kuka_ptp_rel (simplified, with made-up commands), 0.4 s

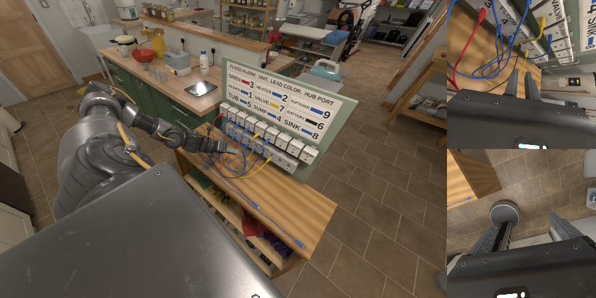R joints -20 134 30 127 -64 33 155, 391 -383 442, 0 0 -100, 0 -100 0, 110. L joints 45 81 -92 111 13 -3 -61, 489 410 169, 75 -44 -50, 2 -73 68, 15. Torso joints 870. Base. Head 48 47. Camera 103 60 746, 46 51 -73, 74 -67 0

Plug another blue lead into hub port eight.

R: PTP_REL {A1 -0.13, A2 0.11, A3 0.05, A4 -0.10, A5 0.06, A6 0.01, A7 0.03}
L: PTP_REL {A1 -0.11, A2 -1.64, A3 0.45, A4 9.54, A5 -6.16, A6 -6.16, A7 -13.97}
L: GRIP(7.1)
